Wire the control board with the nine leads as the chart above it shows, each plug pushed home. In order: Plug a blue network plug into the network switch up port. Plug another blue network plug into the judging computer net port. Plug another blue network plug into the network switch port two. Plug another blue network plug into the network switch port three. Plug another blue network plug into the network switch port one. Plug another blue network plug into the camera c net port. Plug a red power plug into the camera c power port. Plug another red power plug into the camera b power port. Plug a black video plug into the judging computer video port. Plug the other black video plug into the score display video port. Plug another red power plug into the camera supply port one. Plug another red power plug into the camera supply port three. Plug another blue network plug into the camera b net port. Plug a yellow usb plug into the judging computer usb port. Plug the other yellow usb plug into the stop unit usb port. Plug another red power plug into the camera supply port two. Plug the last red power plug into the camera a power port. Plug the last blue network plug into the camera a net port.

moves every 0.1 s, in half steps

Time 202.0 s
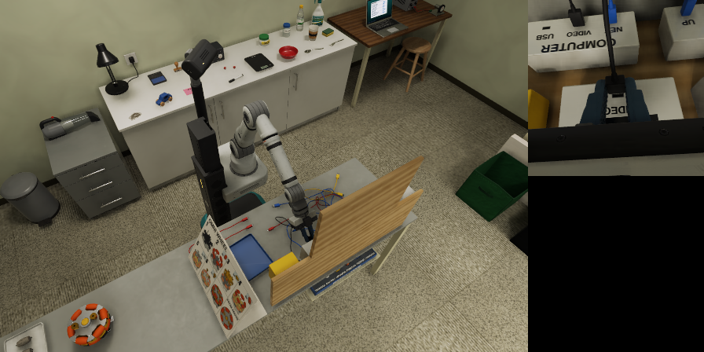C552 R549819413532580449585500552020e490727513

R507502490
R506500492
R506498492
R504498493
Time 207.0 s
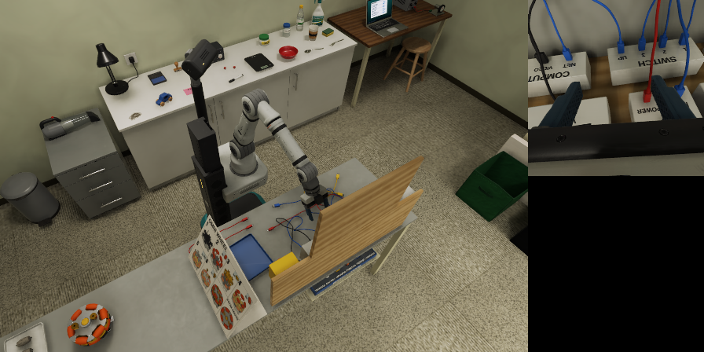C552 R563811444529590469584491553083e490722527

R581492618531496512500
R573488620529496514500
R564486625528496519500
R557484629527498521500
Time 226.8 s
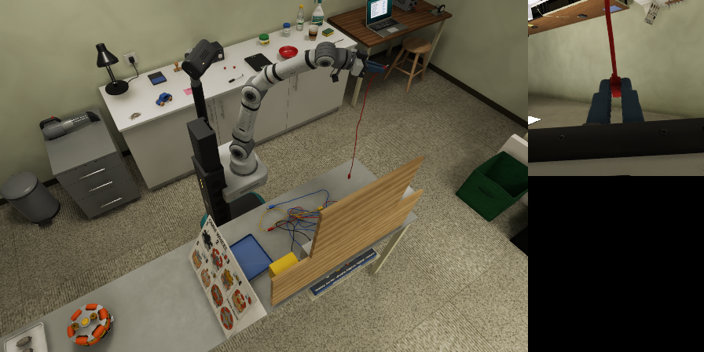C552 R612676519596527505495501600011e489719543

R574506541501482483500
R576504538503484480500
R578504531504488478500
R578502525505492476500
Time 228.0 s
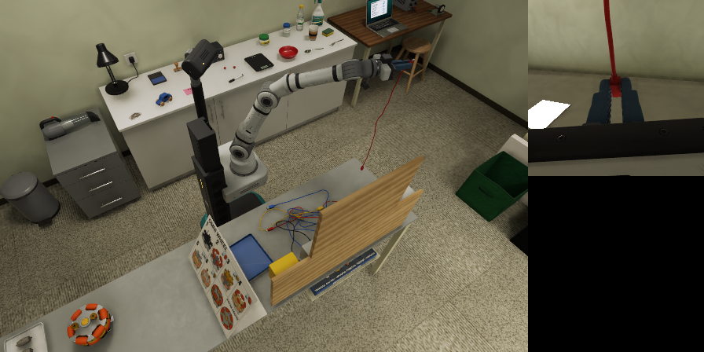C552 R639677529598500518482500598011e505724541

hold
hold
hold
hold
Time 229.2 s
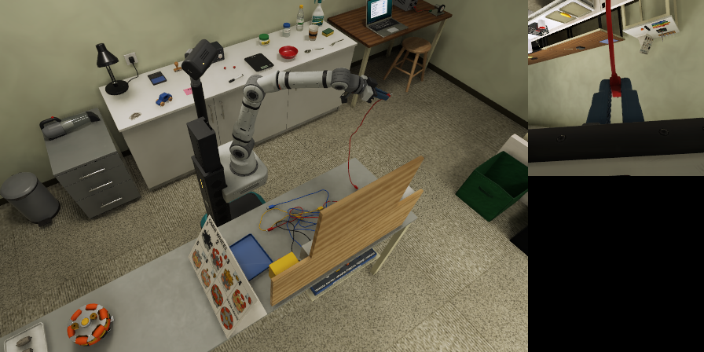C552 R625716525589545504497498600011e487718547

R431622472502536535500
R448630472508538533500
R470636476512538532500
R481638477513538530500
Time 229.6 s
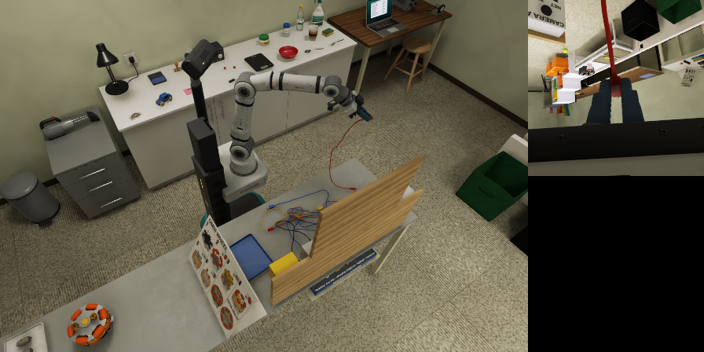C552 R613742520575564485524495597011e480717549

R485638477510538528500
R479636479509540524500
R473636479507542523500
R470636477504542520500
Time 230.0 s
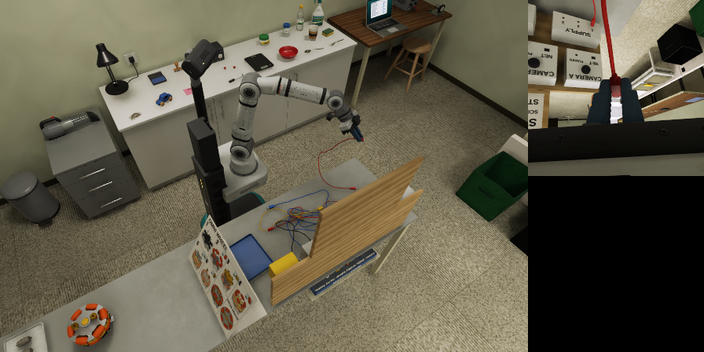C552 R609770515556577471550496586011e485718549

R481632472503542518500
R494630466504540513500
R509630460505538511500
R518626455507534508500
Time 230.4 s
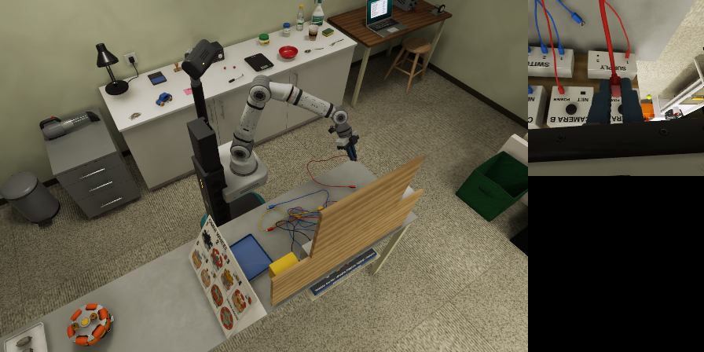C552 R608797508538583460573500569011e498721547

R525622449508530506500
R531616441507526504500
R540602430505518503500
R549588417501510502500
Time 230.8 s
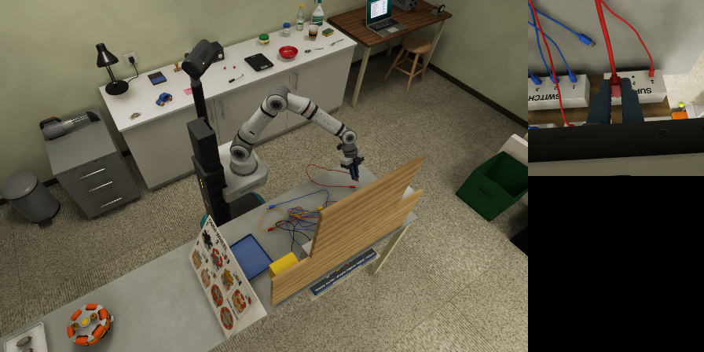C552 R613818498528586458584500555011e517730540

R554578409500504500500
R556574406
R551570410
R545564418
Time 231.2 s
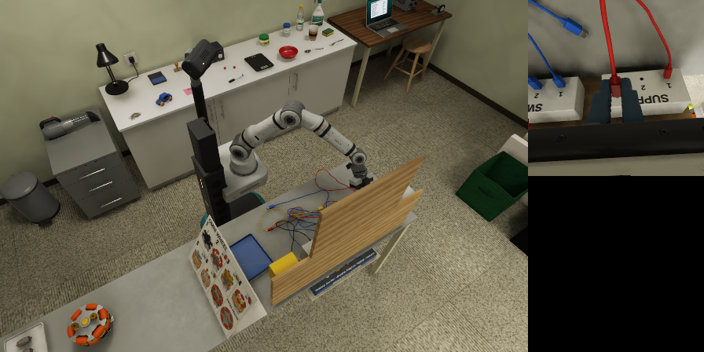C552 R625837478526587458585500552011e532743530

R534548438
R525534457
R512516478
hold
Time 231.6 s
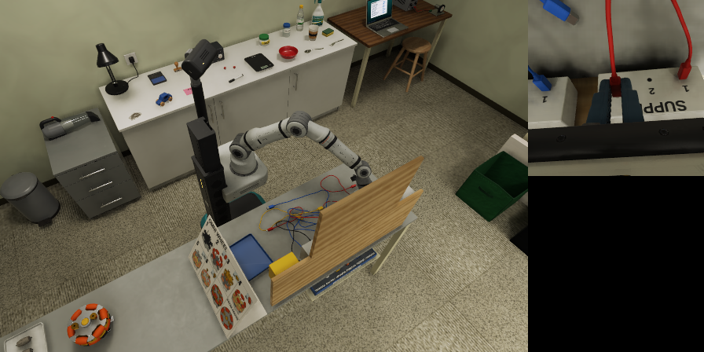C552 R630845468526587458585500552011e539751523

hold
hold
hold
hold
R506524492
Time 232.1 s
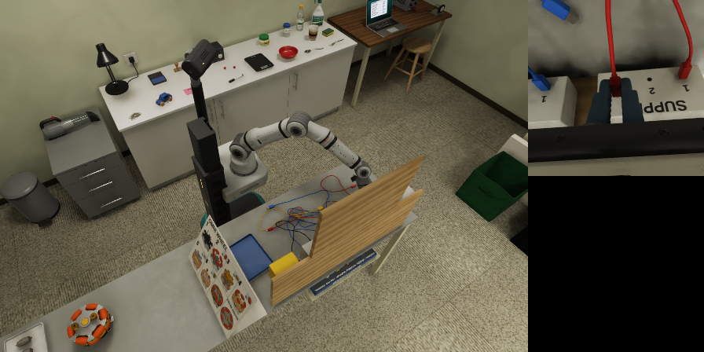C552 R630845468526587457585500553011e538751524

R511546486
R511554482
R510538485
R506520486
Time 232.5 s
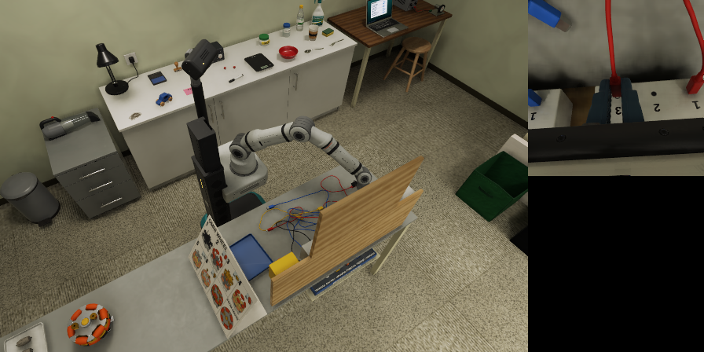C552 R632853465526587458585500553011e542757521

R505508488
R505498490
R506498492
R506500492
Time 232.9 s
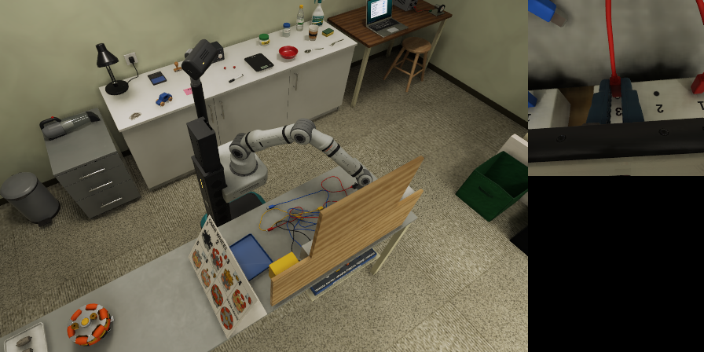C552 R634854463526587457585500553011e543759520

R504500493
R505500490
R507500490
hold
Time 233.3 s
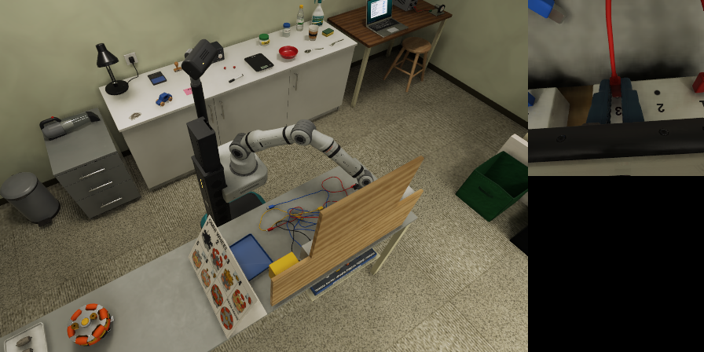C552 R634855462526587458585500553011e544760519

hold
hold
R506500492
R507500488
R509500487
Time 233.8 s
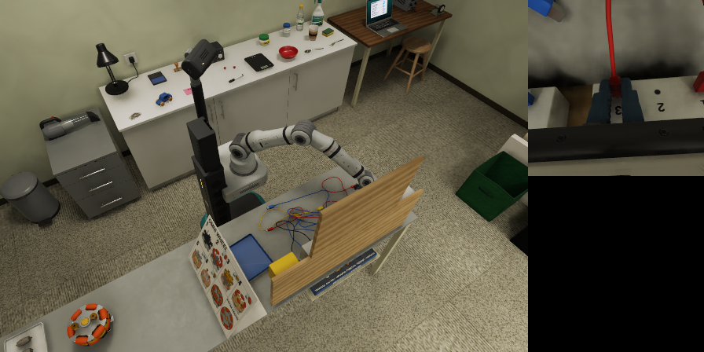C552 R634854462526587458585500553011e544760519

R510500485
R512500484
R509500487
hold
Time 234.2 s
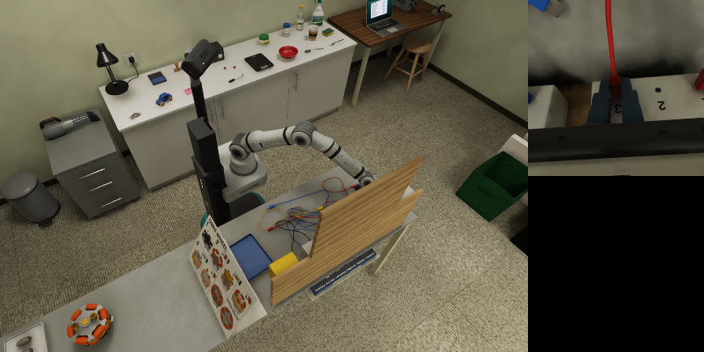C552 R635854461525587458585500552011e545761518

R507500490
R504500493
R501500498
R500500500
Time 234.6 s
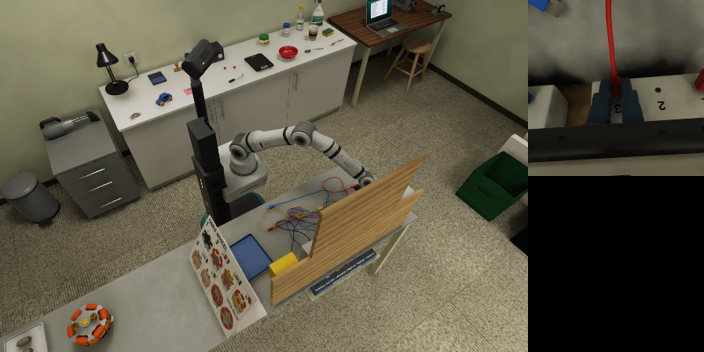C552 R635855461526587458585500553011e544761518

R499500502
hold
hold
R500500500
R500500500501500502514
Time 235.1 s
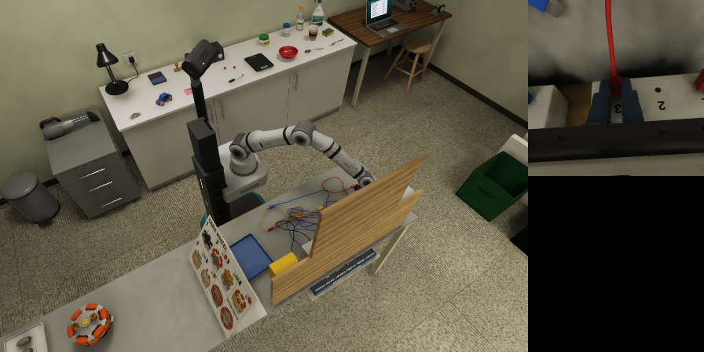C552 R635855461526587457585500553011e544760519

hold
hold
hold
R499496502
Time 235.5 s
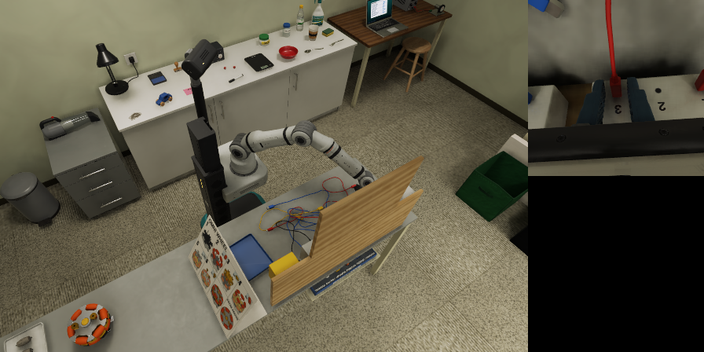C552 R635855461526587458585501553025e544761518

R491484517
R480470537
R462454563
R453446581
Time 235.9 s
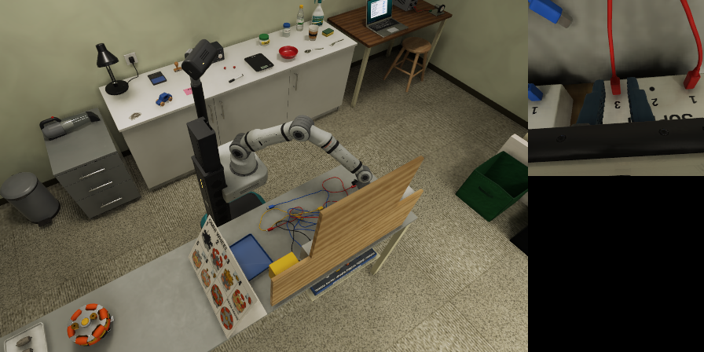C552 R631849468526587457585500553025e540753523

R449434588
R451426587
R450422586
R449424582
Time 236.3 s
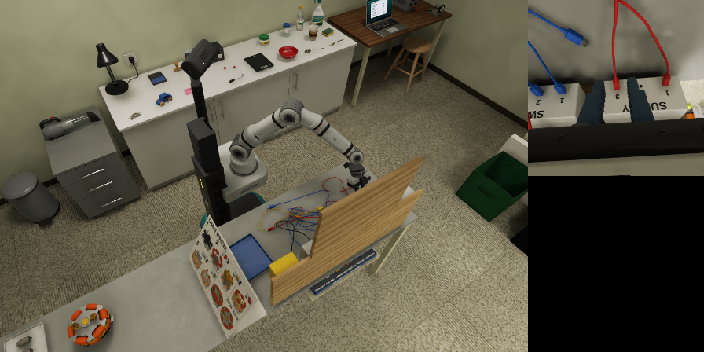C552 R621835485526586457585500553025e528738534

R451436569
R459452554
R476474530
R491490511
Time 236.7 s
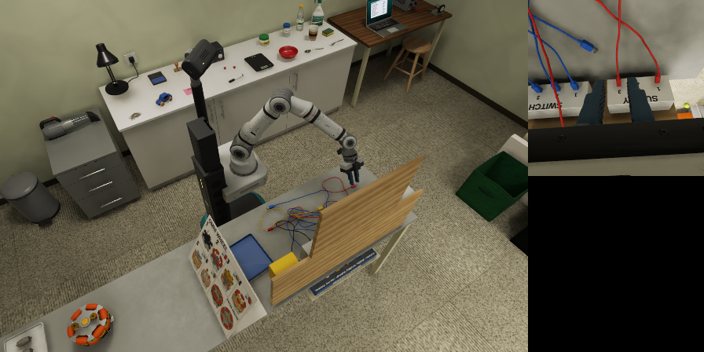C552 R613825497526586457585500553025e518730540

hold
R500500500
R501502498499498498503
R508516477494486495500
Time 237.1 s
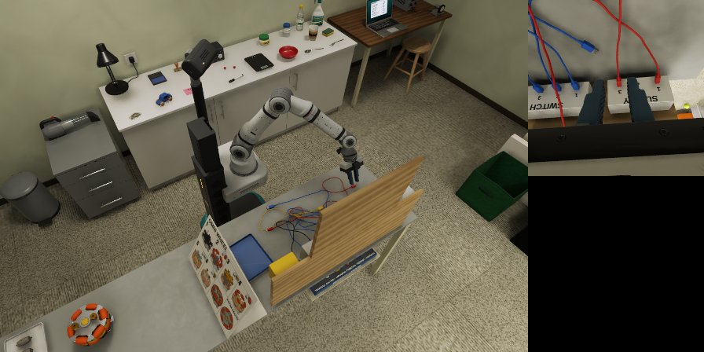C552 R613825497526587457585500553025e518730540

R514532450490472493500
R516552428486454487500
R513566423483438484500
R500574435485430484500
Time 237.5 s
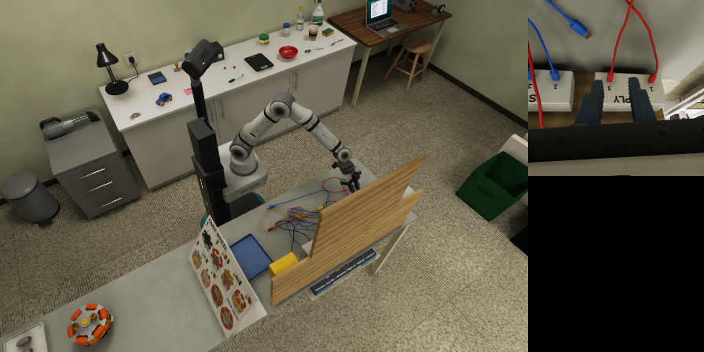C552 R616834484545580460566501575028e519732533

R488576453489430484500
R474574460494440485500
R467566458498454486500
R471548457500474492500
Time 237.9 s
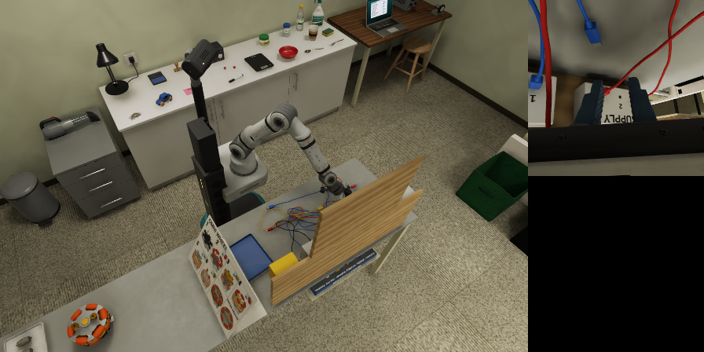C552 R612849475566573480529501596028e520738519

R479532463
R491516476500498500500
hold
R499500498
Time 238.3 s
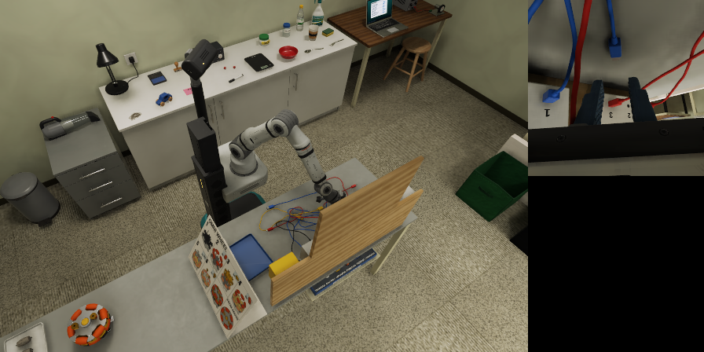C552 R609854469567572483524500597028e521740514

hold
hold
R504518501
R508538500
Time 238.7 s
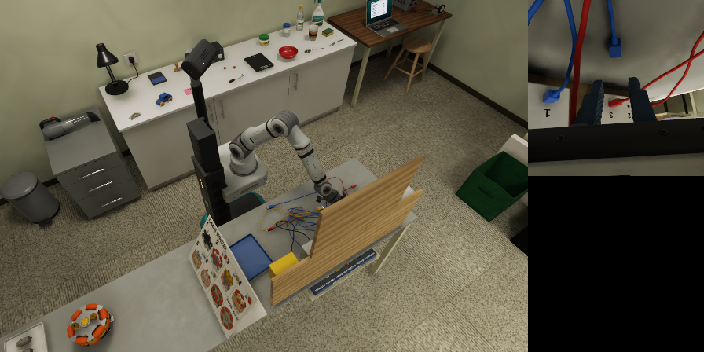C552 R609855470567572483525500597028e522741514

R510554499
R510552499
R506542500
R504530499
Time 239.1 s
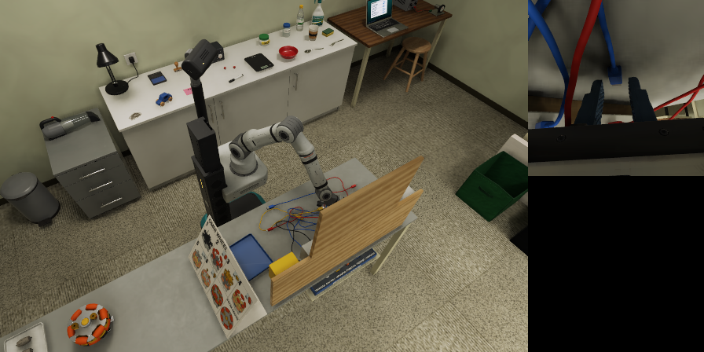C552 R611865469567572483525500597028e527747510

R501518498
R502510499
hold
hold
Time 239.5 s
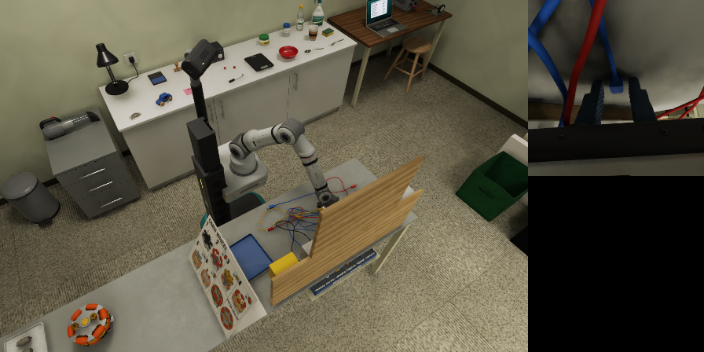C552 R611867469567572483525500597028e528749510

hold
R500504500501500502472
hold
hold
hold
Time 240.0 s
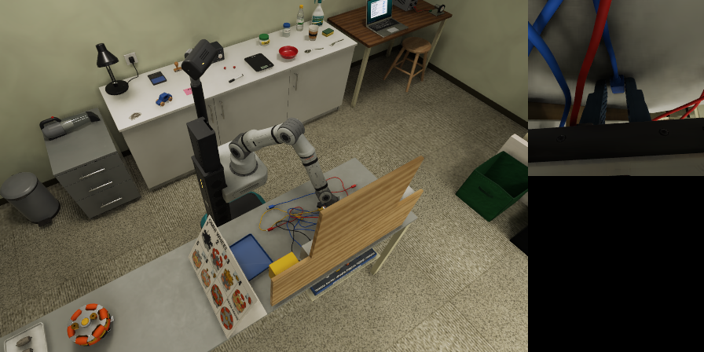C552 R611867469567572482525501597016e528748510

hold
hold
hold
hold
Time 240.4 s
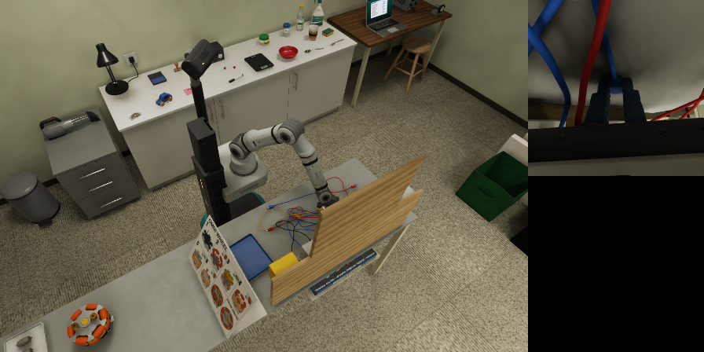C552 R611867469567572482525500597014e528748510

R512482513
R522460527504498501500
R525434536505498503500
R518426539506498505500
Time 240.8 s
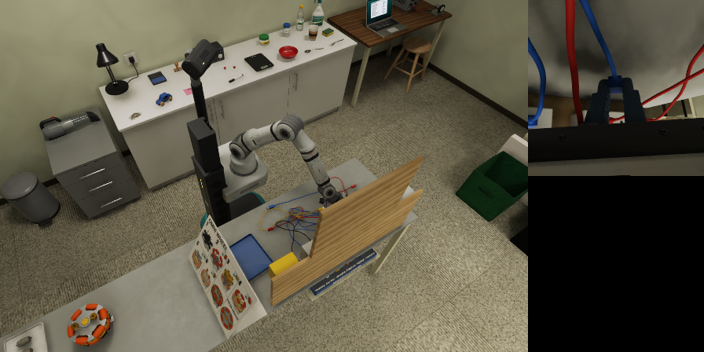C552 R615860474566573485524499597014e527745514

R513414530503502503500
R511406516498512501500
R515396494491528497500
R518396476488544493500
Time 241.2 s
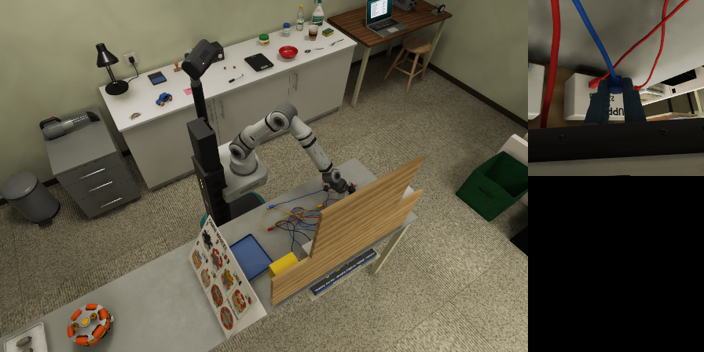C552 R617841477565573478532500595014e520736523

R517398459486558489500
R515402452488566487500
R508418456493564490500
R499442469501556498500
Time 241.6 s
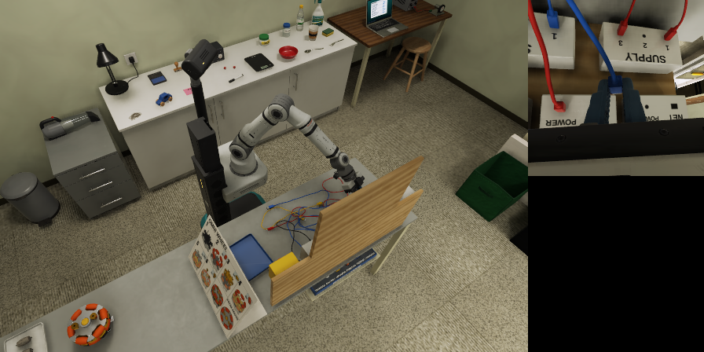C552 R620822468554566447569502573014e517732530

R496464480510544505500
R500480487515534508500
R510498485512520505500
R516508477507508502500
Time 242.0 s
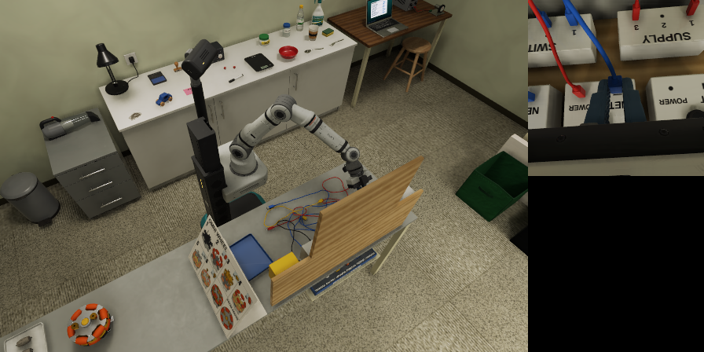C552 R620817465537572441585500553014e521734531

R511508480
R503502491500500500500
hold
hold
